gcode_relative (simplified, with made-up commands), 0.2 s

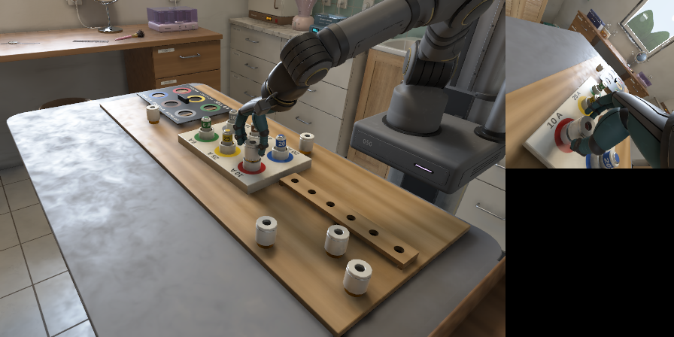R 540 -76 85, 0 1 -100, 1 -100 -1, 46, tips 13 10 105, 20 69 106, 6 68 106. Base. Camera 938 408 408, -55 -66 -52, -78 62 4

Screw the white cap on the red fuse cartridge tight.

G91 G1 X0.2 Y-0.4 Z0.7 A-0.2 B-0.3 C22.0 S45.3
